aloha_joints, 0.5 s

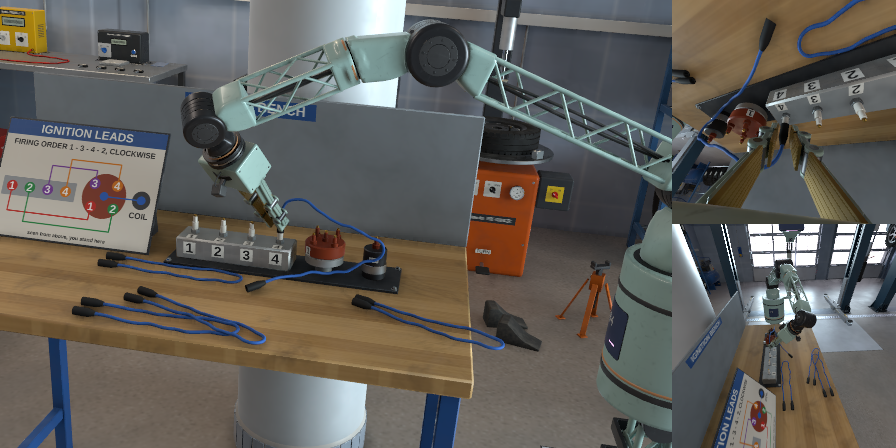R joints -12 65 51 -29 94 -44, 946 22 130, -33 -56 -76, 87 -49 -2, 23. Torso joints 162. Base. Camera 604 1558 692, 12 -93 -34, -99 -15 7
[-0.202, 1.126, 0.889, -0.501, 1.639, -0.764, 0.13, 0.162, 0.000, 0.000, 0.000]

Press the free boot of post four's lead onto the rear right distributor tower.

[-0.234, 1.168, 0.678, -0.490, 1.802, -0.810, 0.13, 0.162, 0.000, 0.000, 0.000]
